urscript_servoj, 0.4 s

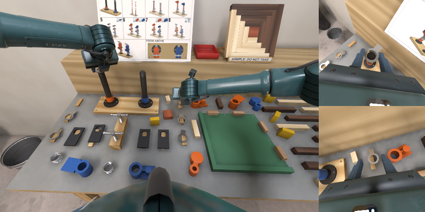R joints 93 26 -114 92 -136 60 93, 611 -114 68, 68 -5 -73, -7 -100 0, 54. L joints 116 29 -123 89 -113 75 92, 624 249 215, 56 43 -71, 52 -85 -10, 41. Torso joints 357. Base. Head 0 44. Camera 111 0 488, 72 0 -69, 0 -100 0
servoj([1.6191, 0.4515, -1.9946, 1.6122, -2.3760, 1.0403, 1.6164]) # right
rq_move(131) # right
servoj([2.0248, 0.5137, -2.1403, 1.5494, -1.9636, 1.3163, 1.5975]) # left
rq_move(160) # left
set_torso([0.357])
set_base([0.000, 0.000, 0.0000])
set_head([-0.0012, 0.7669])

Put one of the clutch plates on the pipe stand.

servoj([1.5777, 0.4158, -2.0000, 1.5055, -2.3801, 0.9879, 1.5947]) # right
servoj([1.9757, 0.5005, -2.1821, 1.5549, -2.0093, 1.2719, 1.6634]) # left
rq_move(174) # left
set_base([0.000, 0.000, -0.0002])
